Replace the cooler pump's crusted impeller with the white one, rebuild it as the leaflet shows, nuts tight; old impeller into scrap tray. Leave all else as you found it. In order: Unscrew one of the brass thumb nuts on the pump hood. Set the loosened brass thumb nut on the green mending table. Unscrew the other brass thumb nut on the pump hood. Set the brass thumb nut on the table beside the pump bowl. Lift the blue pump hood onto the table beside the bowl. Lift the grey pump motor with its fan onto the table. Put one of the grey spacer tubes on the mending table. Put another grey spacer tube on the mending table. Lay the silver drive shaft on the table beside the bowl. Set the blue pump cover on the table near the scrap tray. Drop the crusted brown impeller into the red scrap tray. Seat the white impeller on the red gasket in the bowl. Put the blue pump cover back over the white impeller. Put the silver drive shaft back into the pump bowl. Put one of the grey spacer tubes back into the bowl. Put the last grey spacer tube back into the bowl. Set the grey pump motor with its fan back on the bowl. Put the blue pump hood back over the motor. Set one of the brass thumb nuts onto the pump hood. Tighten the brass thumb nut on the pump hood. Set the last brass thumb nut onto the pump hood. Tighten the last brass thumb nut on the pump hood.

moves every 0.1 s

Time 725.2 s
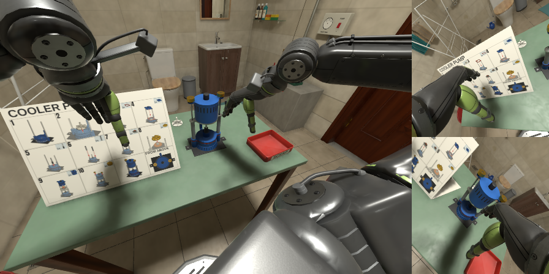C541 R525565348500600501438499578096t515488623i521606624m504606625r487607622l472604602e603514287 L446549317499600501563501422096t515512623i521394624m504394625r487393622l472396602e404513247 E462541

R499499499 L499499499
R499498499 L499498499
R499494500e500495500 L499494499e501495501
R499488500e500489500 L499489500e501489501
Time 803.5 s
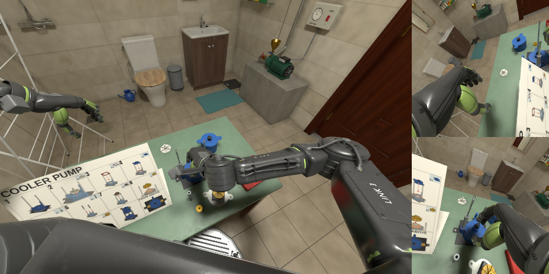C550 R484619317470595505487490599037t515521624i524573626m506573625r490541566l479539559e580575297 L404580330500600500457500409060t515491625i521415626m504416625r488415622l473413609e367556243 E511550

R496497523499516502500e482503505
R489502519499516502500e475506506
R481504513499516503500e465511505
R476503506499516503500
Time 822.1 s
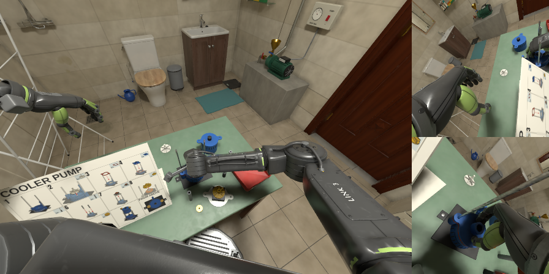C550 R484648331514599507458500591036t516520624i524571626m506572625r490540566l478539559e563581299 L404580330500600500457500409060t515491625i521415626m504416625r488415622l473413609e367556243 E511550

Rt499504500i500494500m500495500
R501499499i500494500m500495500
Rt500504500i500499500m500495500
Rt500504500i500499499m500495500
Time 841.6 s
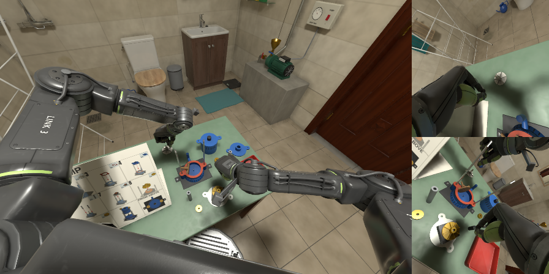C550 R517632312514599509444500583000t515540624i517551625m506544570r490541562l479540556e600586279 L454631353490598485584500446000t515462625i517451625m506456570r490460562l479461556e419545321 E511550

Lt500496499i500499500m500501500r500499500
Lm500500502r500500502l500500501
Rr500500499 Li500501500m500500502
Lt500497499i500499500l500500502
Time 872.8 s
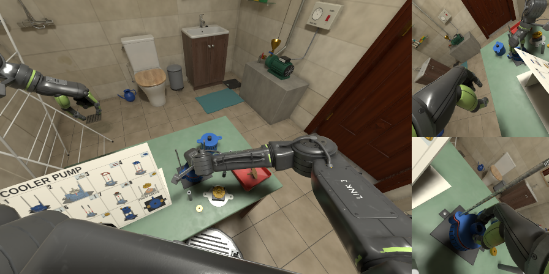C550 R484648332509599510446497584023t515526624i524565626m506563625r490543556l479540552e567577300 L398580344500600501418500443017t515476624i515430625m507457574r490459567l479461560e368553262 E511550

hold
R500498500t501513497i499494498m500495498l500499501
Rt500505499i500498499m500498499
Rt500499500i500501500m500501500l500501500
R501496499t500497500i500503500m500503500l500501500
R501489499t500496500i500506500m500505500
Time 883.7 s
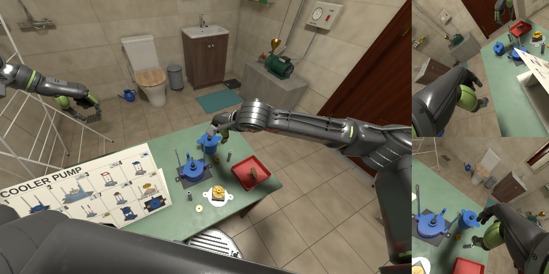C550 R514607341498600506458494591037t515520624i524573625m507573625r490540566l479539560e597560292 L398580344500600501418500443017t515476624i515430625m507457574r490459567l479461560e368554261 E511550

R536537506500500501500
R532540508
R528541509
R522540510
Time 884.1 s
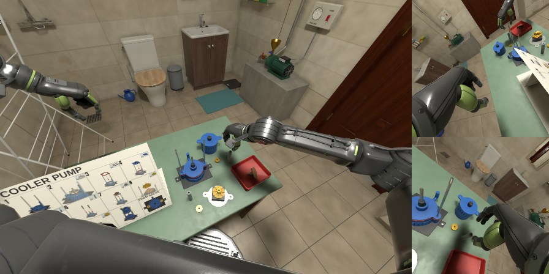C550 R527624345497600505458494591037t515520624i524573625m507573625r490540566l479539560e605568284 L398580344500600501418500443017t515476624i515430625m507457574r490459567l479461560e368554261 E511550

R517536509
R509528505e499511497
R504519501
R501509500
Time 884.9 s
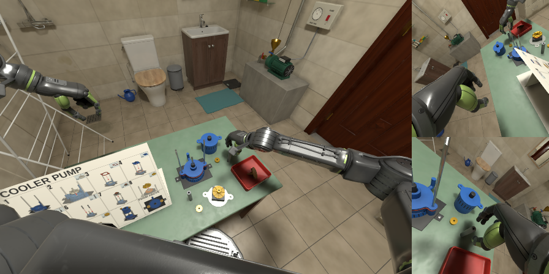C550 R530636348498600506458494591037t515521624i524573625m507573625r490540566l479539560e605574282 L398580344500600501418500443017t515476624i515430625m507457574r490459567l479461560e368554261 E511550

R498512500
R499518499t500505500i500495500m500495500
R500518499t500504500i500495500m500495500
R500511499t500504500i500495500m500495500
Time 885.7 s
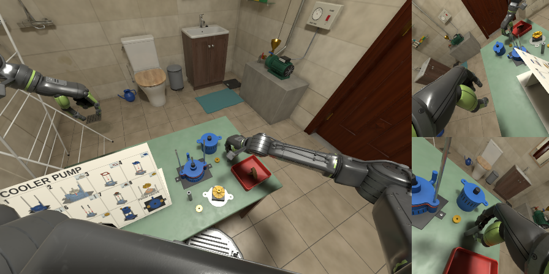C550 R529644348498600505458494591013t515531624i524560626m507560625r490540566l479539560e603579281 L398580344500600501418500443017t515476624i515430625m507457574r490459567l479461560e368554261 E511550

Rt500504500i500494500m500495500
Rt500505500i500494500m500495500
Rt500499500i500499500m500497500
Rt500506498i499497499m500498499r500500499l500500499
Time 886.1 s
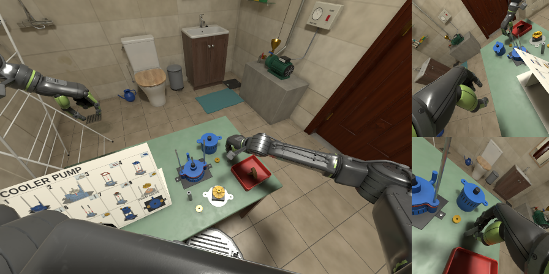C550 R529644348498600506458494591010t515532625i524556626m507556626r490540566l479539560e603579281 L398580344500600501418500443017t515476624i515430625m507457574r490459567l479461560e368554261 E511550

Rt501512496i498495497m499497497r500500497l501501498
Rt501515495m499496497l501500497
Rt502513496i499494497r500500497l501501497
Ri499493498m500495498r500500497
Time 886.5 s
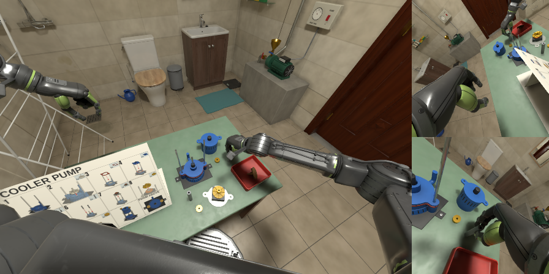C550 R529644348498600505458494591007t515535624i524556625m506556625r490540563l479539556e603579281 L398580344500600501418500443017t515476624i515430625m507457574r490459567l479461560e368554261 E511550

Rm500494498r500500497l501500498
R501498499i498492498r500500497l500500498
R501496499
R500489498t502513496i498492497r500501497l500500498
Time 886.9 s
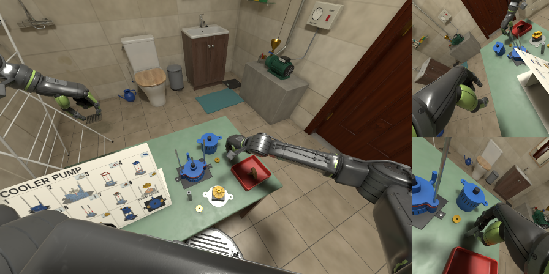C550 R529643348498600505458494591006t515534624i524556626m506556625r490540560l479540554e603579281 L398580344500600501418500443017t515476624i515430625m507457574r490459567l479461560e368554261 E511550

R497482495l500501498
R491472490t502514496r500501498l500501498e502487504
R486464484500501500500r500501498e501485506
R482460479500504500500e498485508
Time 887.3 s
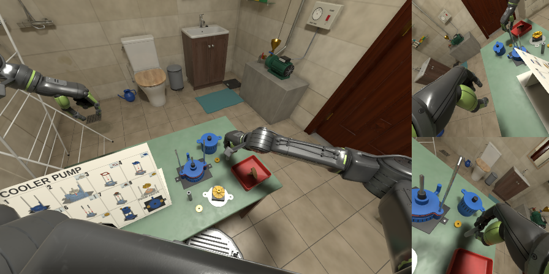C550 R524630343497600506459494591006t515535624i524556626m506556625r490541557l479541552e604574283 L398580344500600501418500443017t515476624i515430625m507457574r490459567l479461560e368553261 E511550

R479459476500507500500r499501499l500501499
R478459476500510500500
R477460477500512500500
R475460478499513500500r500502499
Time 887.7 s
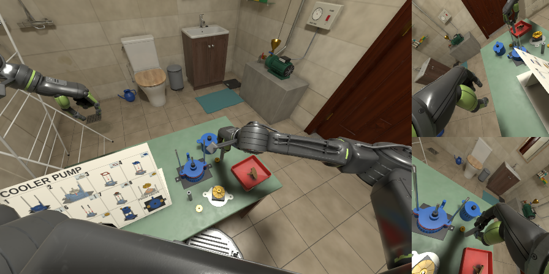C550 R514613333498600507474493596006t515535624i524556626m506556625r490542556l478542551e599569288 L398580344500600501418500443017t515476624i515430625m507457574r490459567l479461560e368554262 E511550

R473461479499513499500
R470462481500514499500
R468462483500514500500e452478526
R465463487500514500500e449462524
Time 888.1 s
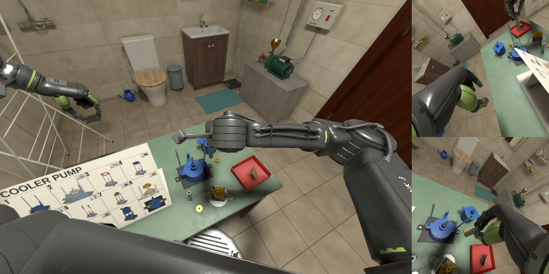C550 R501597326499600507494493600006t515535624i524556626m506556625r490543556l478542551e583563299 L398580344500600501418500443017t515476624i515430625m507457574r490459567l479461560e368554261 E511550

R463465491499513499500e446448520 Le500501502
R460468494499513499500e444443512
R458471496500513500500e442444503
R458474499500513500500e445448496
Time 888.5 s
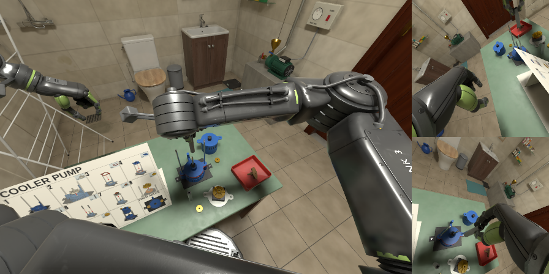C550 R484584324501600506514494599006t515535624i524556626m506556625r490543556l478542551e560539304 L398580344500600501418500443017t515476624i515430625m507457574r490459567l479461560e368554261 E511550

R462480501500512500500e449457490
R471486501500509500500e459467488
R481493500500506500500e471479490
R491502499e484492495
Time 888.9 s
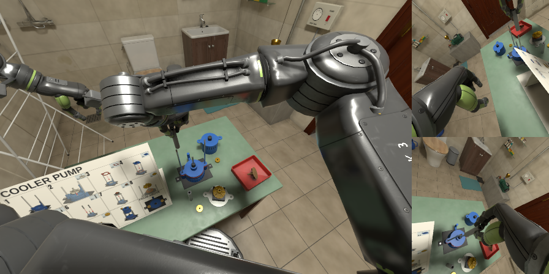C550 R472580325502600505526494596006t515535624i524556626m506556625r490543556l478542551e543525300 L398580344500600501418500443017t515476624i515430625m507457574r490459567l479461560e369554262 E511550

R498508499
R501507499501500501500
hold
hold
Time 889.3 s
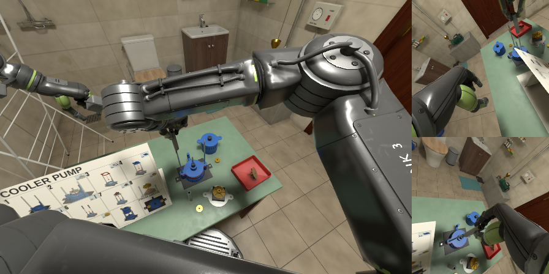C550 R472582325501600506527494596006t515535624i524556626m506556625r490543556l478542551e541525300 L398580344500600501418500443017t515476624i515430625m507457574r490459567l479461560e368554262 E511550

hold
hold
R500501499
R499504500500500501500
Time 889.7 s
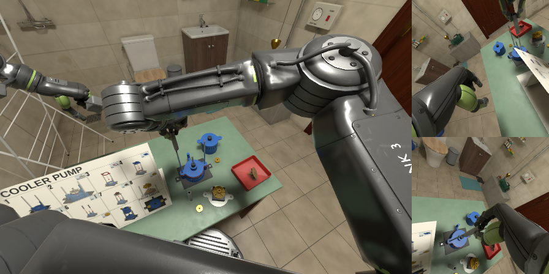C550 R471583325501600506527494596006t515535624i524556626m506556625r490543556l478542551e541525300 L398580344500600501418500443017t515476624i515430625m507457574r490459567l479461560e369554262 E511550

R499506500
R500506499500500501500
R501505499
R502505499
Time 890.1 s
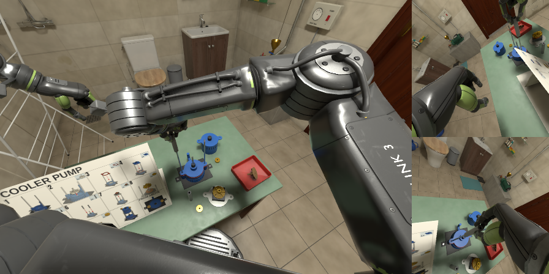C550 R471586325500600506527494596006t515535624i524556626m506556625r490543556l478542551e541527300 L398580344500600501418500443017t515476624i515430625m507457574r490459567l479461560e369554262 E511550

hold
R501500498
hold
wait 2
R501507499501500501500
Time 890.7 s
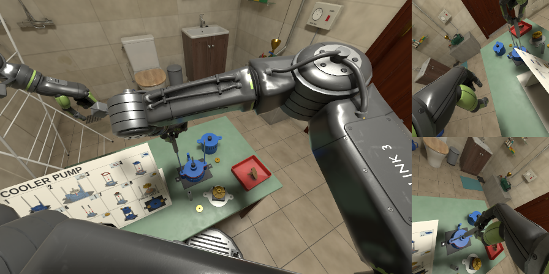C550 R471587325500600506527494596006t515535624i524556626m506556625r490543556l478542551e541528301 L398580344500600501418500443017t515476624i515430625m507457574r490459567l479461560e369554262 E511550

R502515499e499515504
R502524499500500502500e502531508
R502530499501500503500e504542509
R503537498502500507500t503513495i498491496e509553508
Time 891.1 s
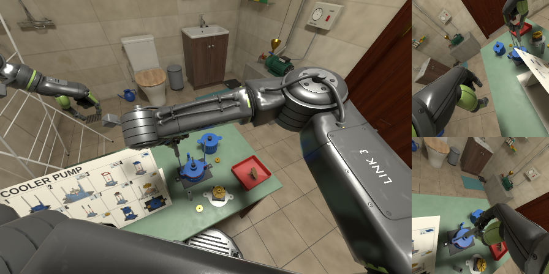C550 R471597326497600507527494596006t515535624i524556626m506556625r490543556l478542551e542539303 L398580344500600501418500443017t515476624i515430625m507457574r490459567l479461560e369554262 E511550

R503542498503499512500e518563505 Le500501501
R504544498504499514500e523567500
R503545498505499514500e523568493
R503542498504500513500e520563487
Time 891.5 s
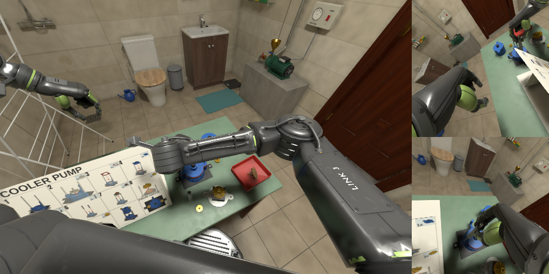C550 R472616325479597512526494596006t515534624i524556625m506556625r490543556l478542551e551567304 L398580344500600501418500443017t515476624i515430625m507457574r490459567l479461560e368554262 E511550

R502538498503500512500e518556483
R501527499t502512497i498492497m500495498e511542484
R500518499502500503500t502509498i498493498m500496498e503529487
R500513499501500501500e500520490
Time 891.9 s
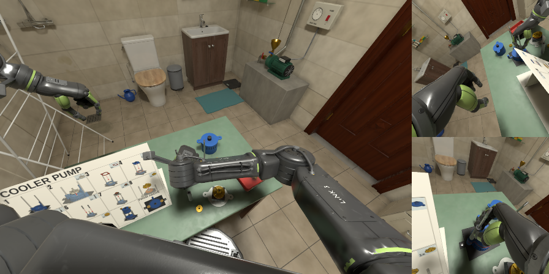C550 R471629325469594514527494596007t515534624i524556626m506556625r490543556l478542551e557586297 L398580344500600501418500443017t515476624i515430625m507457574r490459567l479461560e368554261 E511550

R501510499e500514493
R501505499e499508496
hold
hold
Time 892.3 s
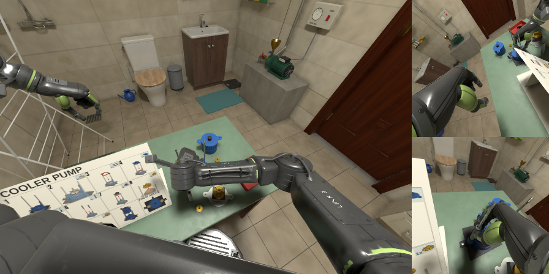C550 R472632325469594514527494596007t516534624i524557626m506556625r490543556l478542551e557590295 L398580344500600501418500443017t515476624i515430625m507457574r490459567l479461560e368554262 E511550

hold
R500498499t501505499i499496499m500498500
Rt500501500i501500500m500499500e498506497
Rt500498500i500502500m500502500e498510494
R501498499t500496500i500504500m500505500
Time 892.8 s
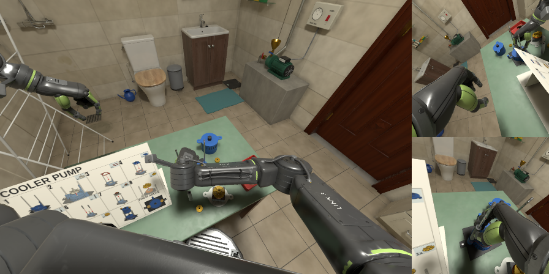C550 R472631325469594514527494596009t515533625i525558626m506557625r490543556l478542551e557592294 L398580344500600501418500443017t515476624i515430625m507457574r490459567l479461560e368554262 E511550

Rt500490499i499513499m500512499r500499502l500499501
R501496499t500487500i499516499m500516500r500496504l500499503
R501489499t500491500i499512499m500512500r500499505l500499503
R501483499t500496500i500505500m500506501r500499503l501499505
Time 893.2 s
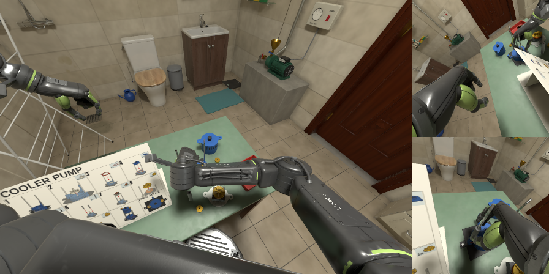C550 R472630325469594514527494596036t515521624i524573625m506572625r490541559l478541554e557592294 L398580344500600501418500443017t515476624i515430625m507457574r490459567l479461560e368554262 E511550

R504483499500499499500r500501505
R508485498500497498500l500500503
R518483496500493495500i500499500l500500502
R526481492500489493500r500500502
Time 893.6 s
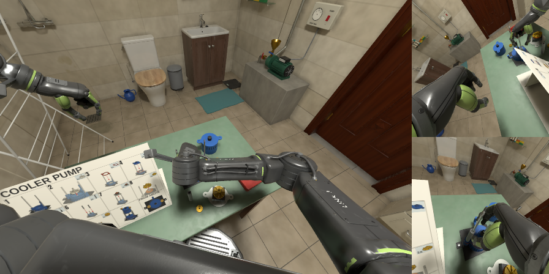C550 R476623325472595513521493597038t515521624i524573625m506573626r490541564l478540558e561588296 L398580344500600501418500443017t515476624i515430625m507457574r490459567l479461560e369554262 E511550

R527485485500488492500
R523491478500488492500r500499501l501500501
R514500470500487491500r500499501
R505509464500487490500l500499501e499497502
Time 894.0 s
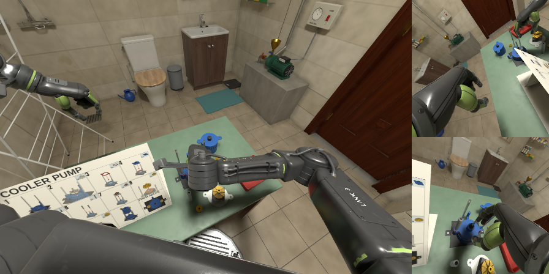C550 R485619316481598509502491600037t515521624i524573625m506573626r490541566l479540559e569584296 L398580344500600501418500443017t515476624i515430625m507457574r490459567l479461560e368554262 E511550

R499518463500486490500l500499501e490501501
R495523466500486490500e488504501
R495525472499487491500
R497525479499489492500
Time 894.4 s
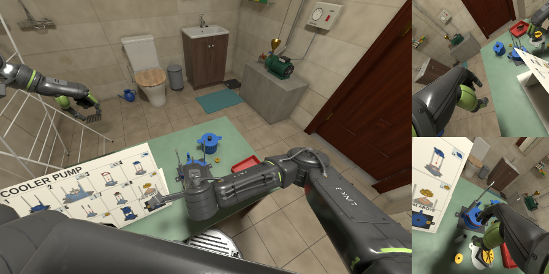C550 R484629302495600506481493598037t515521624i524573625m506573626r490540566l479539560e565585297 L398580344500600501418500443017t515476624i515430625m507457574r490459567l479461560e368554262 E511550

R499522487500493495500
R500516495
R501508498
R501502499
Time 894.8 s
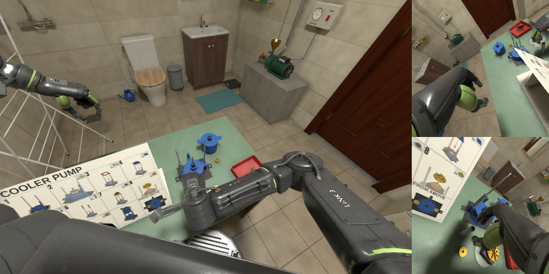C550 R484636299499600506474494596037t515521624i524573625m506573626r490540566l479539560e564588295 L398580344500600501418500443017t515476624i515430625m507457574r490459567l479461560e368554262 E511550

hold
hold
R498503499t500504500i500495500m500494500
R496507500
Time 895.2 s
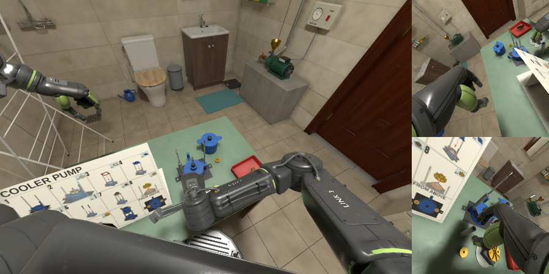C550 R483637299499600506474494596033t515522624i524570625m506570626r490540566l479539560e564588295 L398580344500600501418500443017t515476624i515430625m507457574r490459567l479461560e368554262 E511550

R497510500499500501500t500504500i500495500m500494500
R499511499t500503500i500495500m500494500e498502499
R501513499500500500500t500503500i500495500m500494500
R501511499t500503500i500495500m500494499
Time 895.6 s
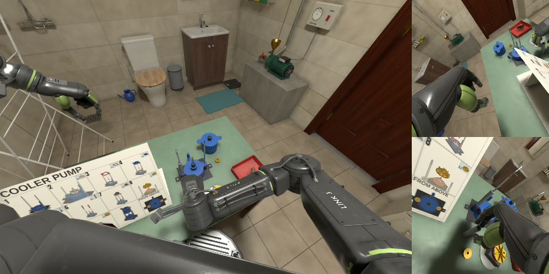C550 R482643299498600505474494596022t515526624i524564625m506563626r490540566l479539560e563590294 L398580344500600501418500443017t515476624i515430625m507457574r490459567l479461560e368554262 E511550

R501507499t500504500i500495500m500494499
Ri500495500m500495500
Rt499504500i500495500m500496500
Rt499504500i500494500m500496500
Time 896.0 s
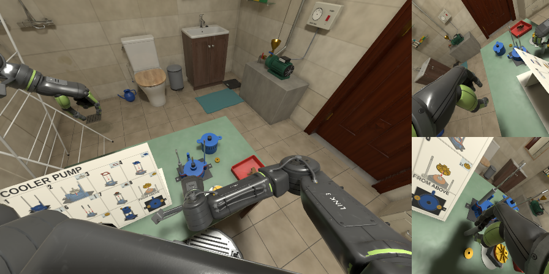C550 R482644299498600505474494596012t515530624i524558626m506557625r490540566l479539560e563591294 L398580344500600501418500443017t515476624i515430625m507457574r490459567l479461560e368554262 E511550

Rt500504500i500494500m500495500
Rt500499500i500494500
Rt500502499i499498499m500500499
Rt501509498i499496498m500499498r500500499l500500499
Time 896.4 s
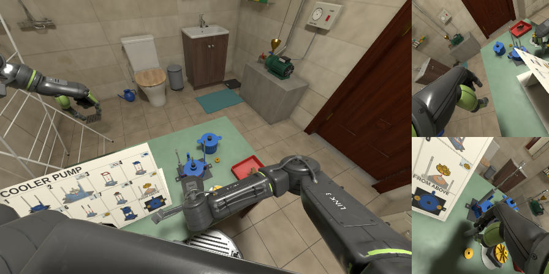C550 R482644299498600505474494596010t514530624i524555626m506554625r490540566l479539560e563591294 L398580344500600501418500443017t515476624i515430625m507457574r490459567l479461560e368554262 E511550

Rt502516496i498496498m500497498r500500497l501500497
Rt502516495i498493497m500495497
Rt502514496i498492497m500494498r500500497l501501497
Ri498490496m500493497r500500497l501500497
